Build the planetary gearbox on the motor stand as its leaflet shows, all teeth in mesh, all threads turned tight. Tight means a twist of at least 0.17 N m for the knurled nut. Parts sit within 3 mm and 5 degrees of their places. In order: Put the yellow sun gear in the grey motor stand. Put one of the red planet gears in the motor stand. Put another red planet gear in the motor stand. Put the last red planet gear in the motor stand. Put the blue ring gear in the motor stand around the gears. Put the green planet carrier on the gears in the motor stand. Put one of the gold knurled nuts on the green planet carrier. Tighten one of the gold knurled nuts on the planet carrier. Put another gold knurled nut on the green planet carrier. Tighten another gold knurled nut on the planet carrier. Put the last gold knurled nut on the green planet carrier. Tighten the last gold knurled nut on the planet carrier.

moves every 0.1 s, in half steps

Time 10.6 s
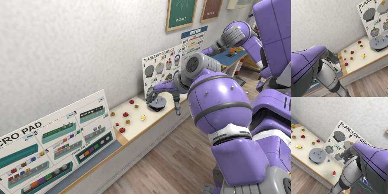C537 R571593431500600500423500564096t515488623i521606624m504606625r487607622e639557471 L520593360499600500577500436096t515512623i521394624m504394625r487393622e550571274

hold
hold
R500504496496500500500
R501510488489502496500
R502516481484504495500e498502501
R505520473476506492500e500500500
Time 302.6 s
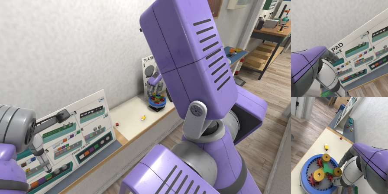C537 R517642447499600500422499438018t515523625i515570625m507543574r490540566e595585426 L431594307500600500576500435096t515512623i521394624m504394625r487393622e460570221

hold
hold
R500500500t500504500i500497500
Rt500506500i500495500
Rt500506500
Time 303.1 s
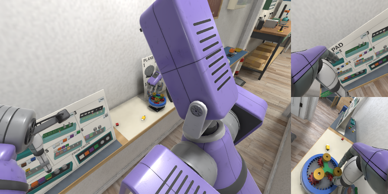C537 R517642447500600500423500436014t515526625i515567625m507543574r490540566e594585426 L431593307500600500576500435096t515512623i521394624m504394625r487393622e460570221

Rt500506500i500495500
Rt500500499i500495500
Rt500505499i500496499
Rt501510497i502491497m500500497r500500498
Rt501516495i502486495r500500497
R500500500500510500500i502487496m500500497e510494497
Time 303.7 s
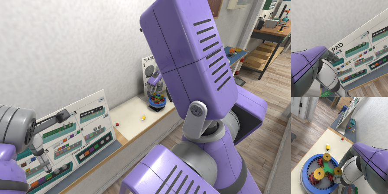C537 R517642447500600500422500437009t515530624i515564625m507543571r490540563e594585426 L431593307500600500576500435096t515512623i521394624m504394625r487393622e460570221

R502500499500550500500t501515496i502486496m500500497r500500497e545496487
R502500499500588500500m500500497r500500497
R502500499501598502500m500500497
R502500499501590502500m500500497r500500497
R500500500500586500500
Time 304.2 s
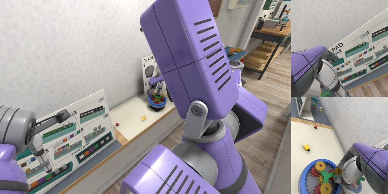C537 R517642447500600500400500508009t514530624i515564625m507544567r490540559e608587421 L431593307500600500576500435096t515512623i521394624m504394625r487393622e460570221

R500500500500584500500t504514496m500500497r500501497
R500500500500582500500
R500500500500584500500m500500497
R500500500502588499500m500501498r500501499
R500500500502596499500
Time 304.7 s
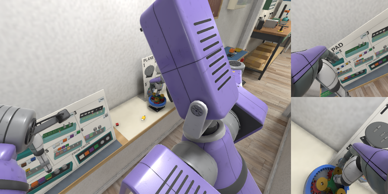C537 R517642447500600499429501570009t514530624i515564625m507544564r490541557e610587420 L431593307500600500576500435096t515512623i521394624m504394625r487393622e460570221

R500500500500604500500
R500500500500610500500r500501499e409472534
R500502500501616497500
R500500500500618496500e381468525
R500500500500618496500
